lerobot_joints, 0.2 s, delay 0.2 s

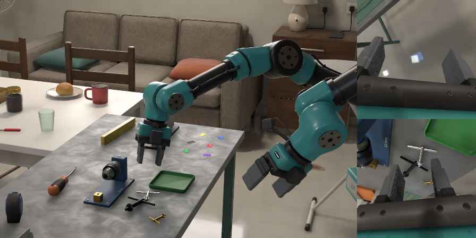R joints -17 63 53 -12 57 -78, 828 -34 98, 17 22 -96, -97 -13 -20, 45. L joints 7 12 115 -1 18 102, 576 376 210, 57 -21 -80, -77 -47 -42, 94. Camera 859 1574 789, -7 -94 -33, -100 7 2
{"right_j1.pos": -17.2, "right_j2.pos": 62.6, "right_j3.pos": 53.4, "right_j4.pos": -11.6, "right_j5.pos": 57.1, "right_j6.pos": -77.7, "right_grip.pos": 47, "left_j1.pos": 6.9, "left_j2.pos": 12.2, "left_j3.pos": 114.5, "left_j4.pos": -0.5, "left_j5.pos": 18.3, "left_j6.pos": 102.2, "left_grip.pos": 100}

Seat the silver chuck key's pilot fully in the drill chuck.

{"right_j1.pos": -15.3, "right_j2.pos": 66.8, "right_j3.pos": 44.4, "right_j4.pos": -1.5, "right_j5.pos": 64.4, "right_j6.pos": -71.2, "right_grip.pos": 41, "left_j1.pos": 6.9, "left_j2.pos": 12.2, "left_j3.pos": 114.5, "left_j4.pos": -0.4, "left_j5.pos": 18.4, "left_j6.pos": 102.1, "left_grip.pos": 100}
